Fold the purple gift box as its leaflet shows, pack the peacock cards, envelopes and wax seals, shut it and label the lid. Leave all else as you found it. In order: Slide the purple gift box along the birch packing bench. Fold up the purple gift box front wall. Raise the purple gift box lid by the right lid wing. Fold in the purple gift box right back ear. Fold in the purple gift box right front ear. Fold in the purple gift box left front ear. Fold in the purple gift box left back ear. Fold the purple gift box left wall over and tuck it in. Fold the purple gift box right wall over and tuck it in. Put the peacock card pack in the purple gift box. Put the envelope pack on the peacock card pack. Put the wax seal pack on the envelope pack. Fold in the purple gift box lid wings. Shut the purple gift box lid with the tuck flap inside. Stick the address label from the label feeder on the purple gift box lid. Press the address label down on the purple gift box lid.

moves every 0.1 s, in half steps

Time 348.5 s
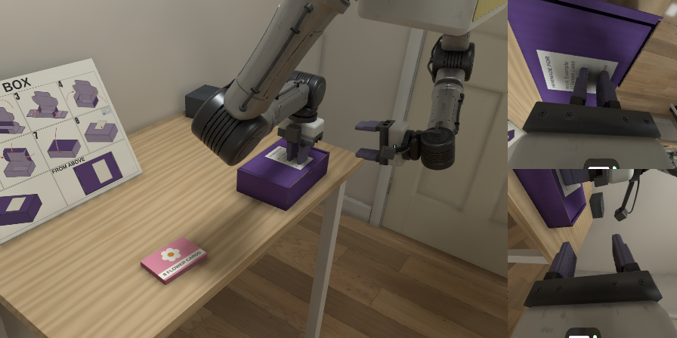C530 R568622499417518553485402510060e634585546 L532637495499600500584501446022e493582424

L498512500504500506500
hold
hold
L494484494502498502540
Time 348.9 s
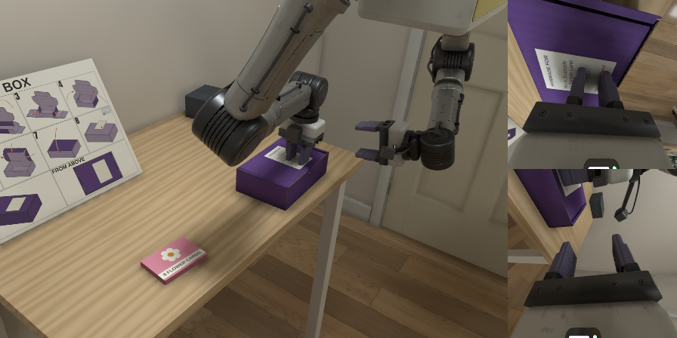C530 R568622499417518553485402510060e634585546 L532637495497600502584504446024e493583424

L484456482502494502540
L460440452502486502540
L436444424502480502540
L424452404502476502540
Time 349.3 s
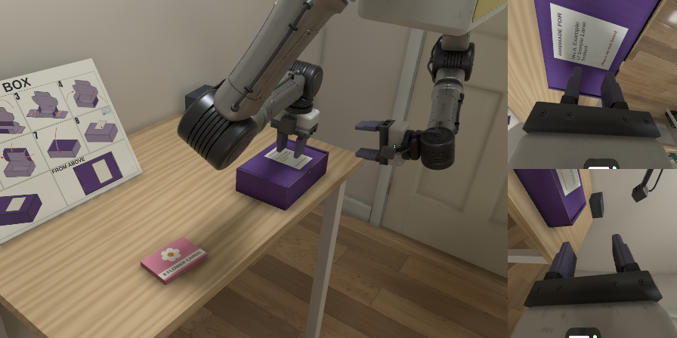C530 R568622499417518553485402510060e634585546 L524626486495600503588506454038e487579413

L422456402504474500532
L422456404504474500500e456436386
L426458408502476502500e462430394
L438464426502480502500
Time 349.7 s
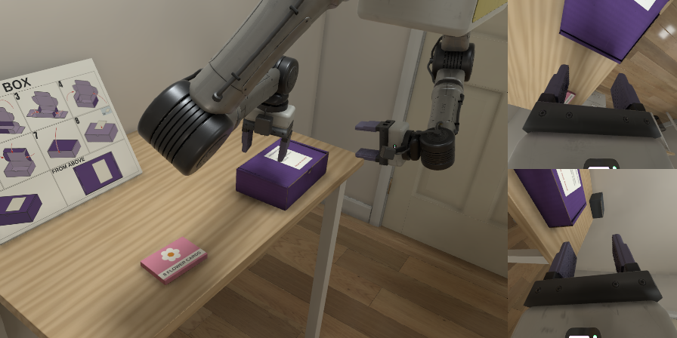C530 R568622499417518553485402510060e634585546 L508617466494600505595507471070e479566389

L456474444500484500500
L476488470500492500500
L492496490
hold
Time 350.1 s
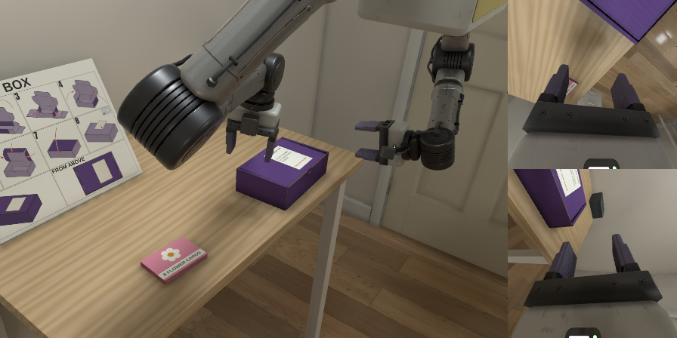C530 R568622499417518553485402510060e634585546 L502613458493600505597508478070e477559380

hold
hold
hold
hold
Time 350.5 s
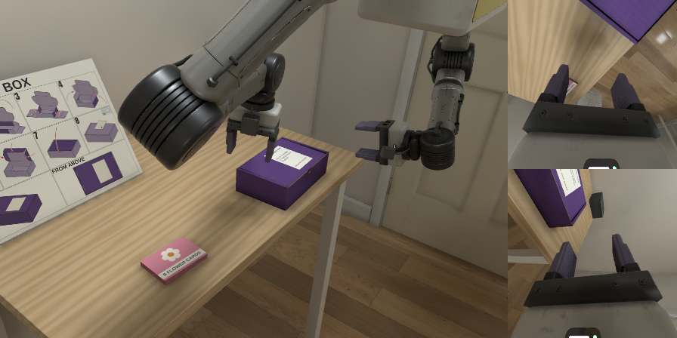C530 R568622499417518553485402510060e634585546 L502613458493600505597508478070e477559380

hold
hold
hold
hold
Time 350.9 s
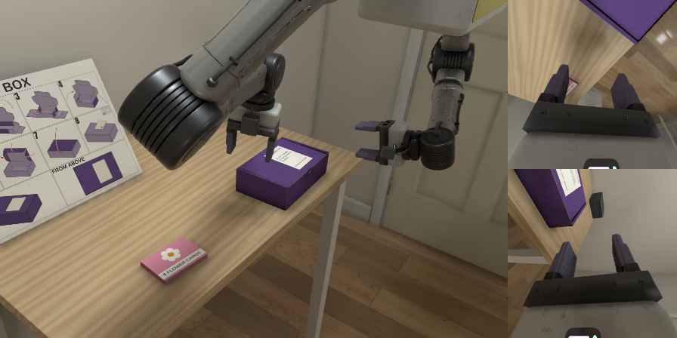C530 R568622499417518553485402510060e634585546 L502613458493600505597508478070e477559380

done
